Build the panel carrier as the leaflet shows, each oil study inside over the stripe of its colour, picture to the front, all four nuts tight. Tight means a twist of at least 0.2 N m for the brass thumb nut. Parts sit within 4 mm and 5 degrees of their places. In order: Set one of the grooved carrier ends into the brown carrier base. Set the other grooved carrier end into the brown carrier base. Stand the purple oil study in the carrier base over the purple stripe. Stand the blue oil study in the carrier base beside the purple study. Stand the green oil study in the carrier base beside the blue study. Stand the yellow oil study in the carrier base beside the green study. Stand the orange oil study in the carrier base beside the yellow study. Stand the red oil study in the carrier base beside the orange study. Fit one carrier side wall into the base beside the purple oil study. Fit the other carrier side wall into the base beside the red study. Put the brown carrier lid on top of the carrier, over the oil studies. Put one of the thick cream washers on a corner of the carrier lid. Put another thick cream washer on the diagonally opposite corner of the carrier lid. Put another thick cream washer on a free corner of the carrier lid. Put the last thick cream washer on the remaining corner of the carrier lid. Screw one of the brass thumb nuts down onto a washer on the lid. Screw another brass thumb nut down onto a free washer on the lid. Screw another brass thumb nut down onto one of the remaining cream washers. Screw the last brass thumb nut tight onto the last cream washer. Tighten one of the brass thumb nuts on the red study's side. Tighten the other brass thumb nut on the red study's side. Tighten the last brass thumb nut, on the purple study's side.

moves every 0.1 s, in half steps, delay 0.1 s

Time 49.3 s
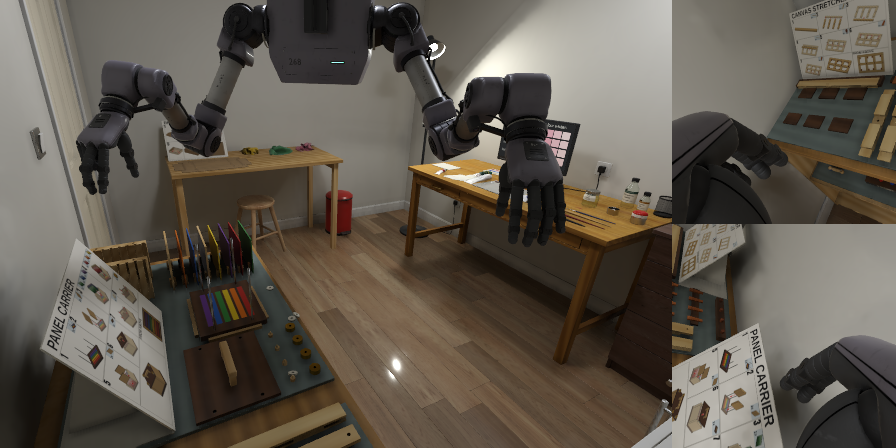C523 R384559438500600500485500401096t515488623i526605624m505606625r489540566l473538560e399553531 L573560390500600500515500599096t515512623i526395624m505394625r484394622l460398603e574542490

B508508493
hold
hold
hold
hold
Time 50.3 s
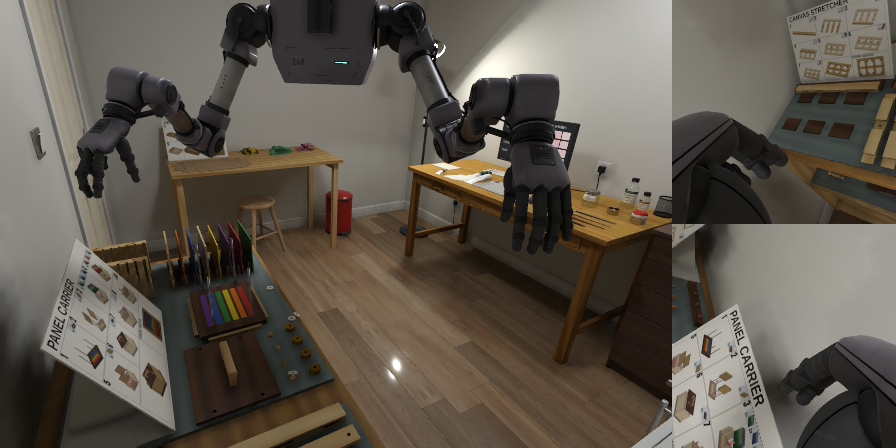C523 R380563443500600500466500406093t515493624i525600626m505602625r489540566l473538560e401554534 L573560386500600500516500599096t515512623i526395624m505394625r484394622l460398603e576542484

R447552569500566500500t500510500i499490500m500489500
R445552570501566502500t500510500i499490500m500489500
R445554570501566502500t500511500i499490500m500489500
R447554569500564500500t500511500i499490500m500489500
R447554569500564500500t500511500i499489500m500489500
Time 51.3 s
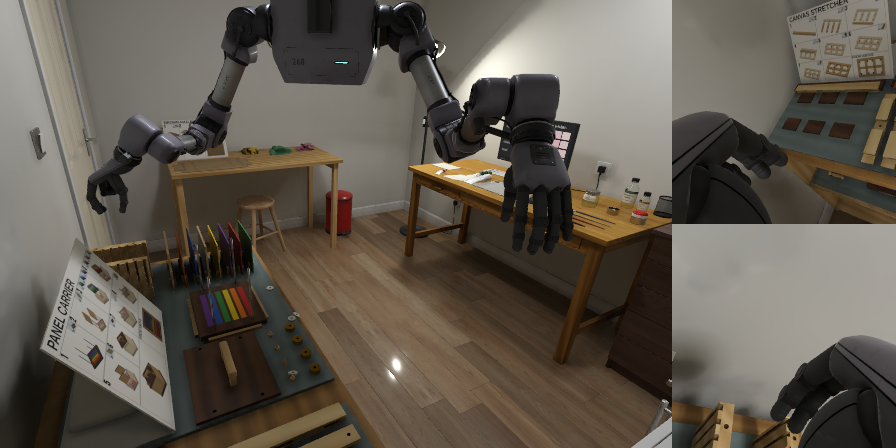C523 R351592481500600499400500501038t515520625i523573626m505573625r489540566l473538560e396552560 L573560385500600500516500599096t515512623i526395624m505394625r484394622l460398603e576542484

R447554566501566502500t500501500i500499500m500499500l500500499
R449558565500566500500l500500501
R454562558500564500500l500500501
R457570554501566502500m500501500
R466576542501564502500
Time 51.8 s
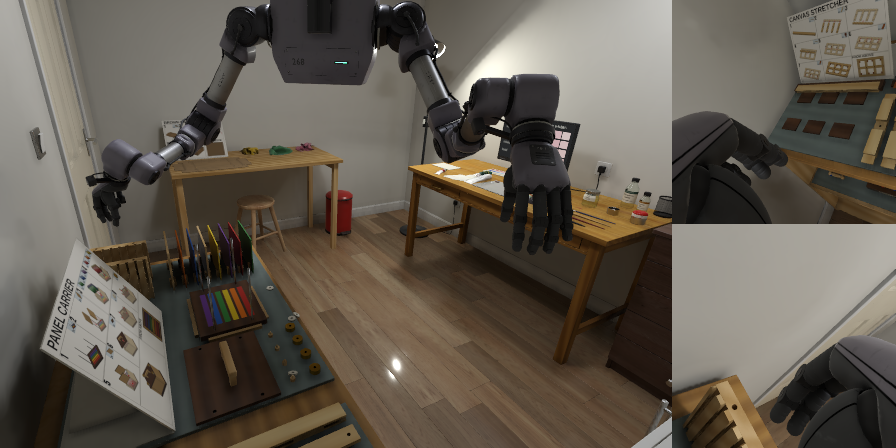C523 R336611500500600500424500565036t515521625i523572626m505572625r489540566l473538560e391549556 L573560385500600500516500599096t515512623i526395624m505394625r484394622l460398603e576542484

R473580533500560500500
R481570524500550500500
R488554516500536500500
R495528507500518500500
R499508503
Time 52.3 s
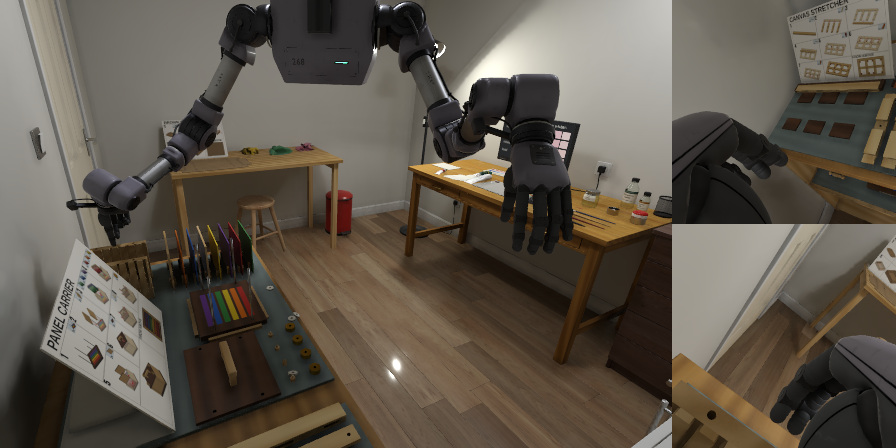C523 R331627505500600499455501590037t515521625i523572626m505572625r489540566l473538560e392550542 L573560385500600500516500599096t515512623i526395624m505394625r484394622l460398603e576542484

hold
R500500500501500502500
hold
hold
R502516499t500502500i500498500m500498500
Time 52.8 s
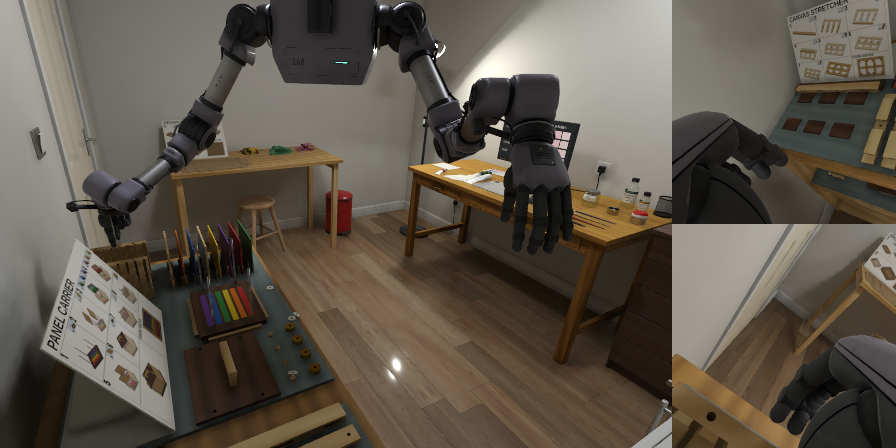C523 R331627506499600500456500590037t515521625i523572626m505572625r489540566l473538560e393550542 L573560385500600500516500599096t515512623i526395624m505394625r484394622l460398603e576542484

R501534497t500504499i500497499l500500499
R501538497t500509498i500495499m500496499r500501498l500500498
R500532500t500503500i500498500m500498500r500500501l500500499
R500518500t500502500i500496500m500496500r500500501l500500501
Rt500501501m500496501l500500501
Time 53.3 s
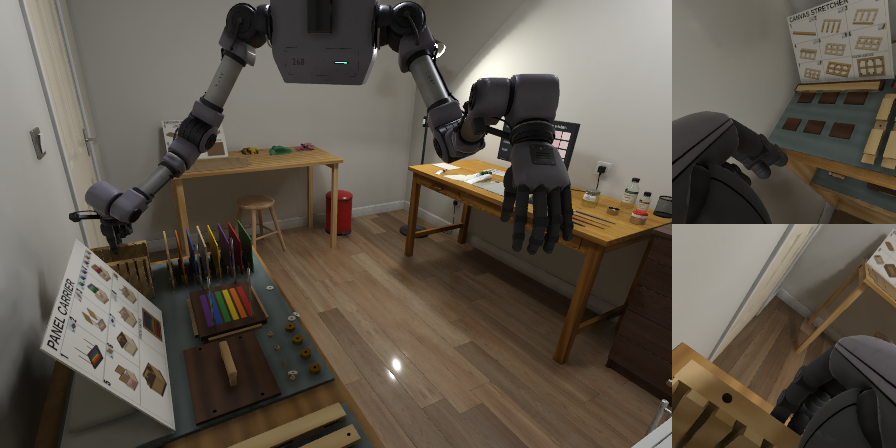C523 R331635505500600500456500590027t515527624i522568625m505569625r489540565l473538559e395551536 L573560385500600500516500599096t515512623i526395624m505394625r484394622l460398603e576542484

R498500501502500499500t500503500i500495500m500496500
Ri500496500m500495500
Rt500499500i500496500m500495500
Ri500499500m500499500
Rt501514496i500494498m500495497r500500499l500500499
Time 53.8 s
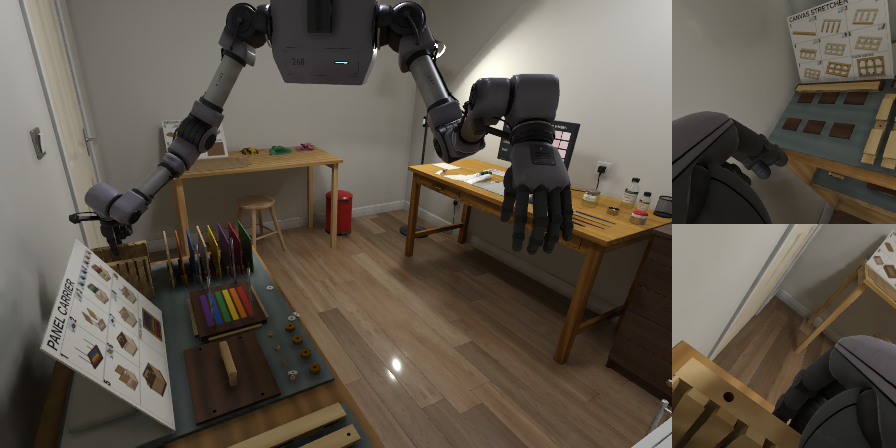C523 R331635505500600501456499590022t515526624i522563625m505563626r489540566l473538560e395551534 L573560385500600500516500599096t515512623i526395624m505394625r484394622l460398603e576542484

Rt503529490i499489496m500490495r500500497l500500497
Rt504537484i499484493m500485492
Rt504534486i499483494r500500497
R500496500i499482493m500484492r500500497l500500498
R500488500498496501500l500500498
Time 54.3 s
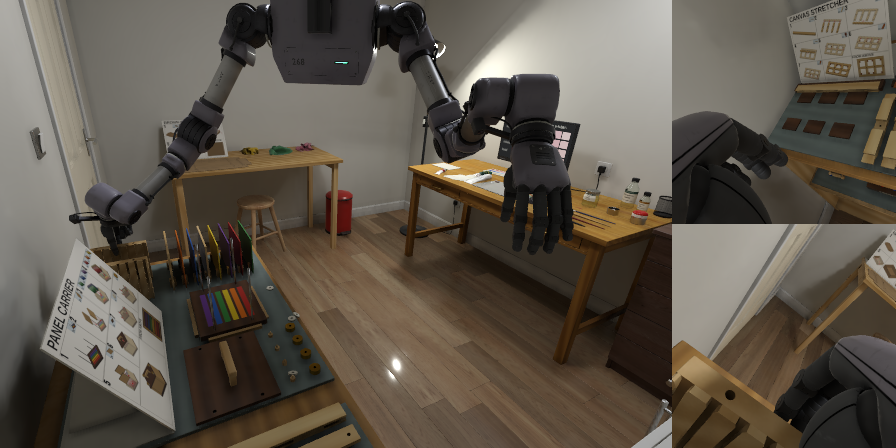C523 R331635505500600501456500590018t515530624i522563625m505563625r489540563l473538557e395551534 L573560385500600500516500599096t515512623i526395624m505394625r484394622l460398603e576542484

R504466495498484501500t504534485r500500497l500500498
R510444494500470500500m500484493r500501497l500500498
R517422490500454500500
R521404488500444500500r500501497l500501498
R524394486499440498500
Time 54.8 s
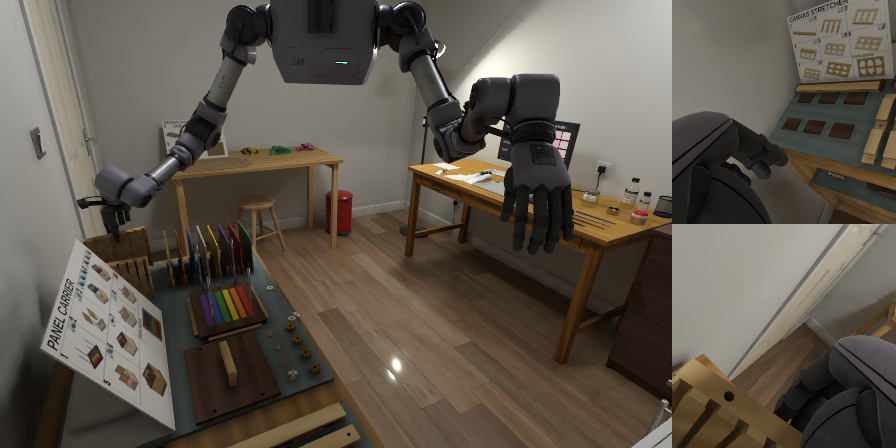C523 R334621504499600500433500574018t514530624i522563625m505563625r488541558l473538554e394551550 L573560385500600500517500599096t515512623i526395624m505394625r484394622l460398603e576542484

R526396485501438497500
R535408481502436499500t505533485m500483492r500501499l500501499
R546422472500436500500
R563446465499436498500
R573468459499436498500r500501500l500501499
